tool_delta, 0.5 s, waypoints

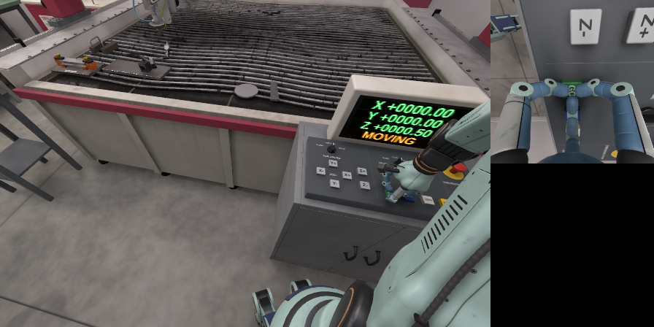R 484 565 314, 0 100 0, 69 0 73, 11, tips 0 -14 132, 11 7 132, -11 7 132. Base. Head -12 52. Camera 1512, 0 79 62, 100 0 0

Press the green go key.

R495503480500500500501t500500500i501501501m499501501 B500500500 E500499
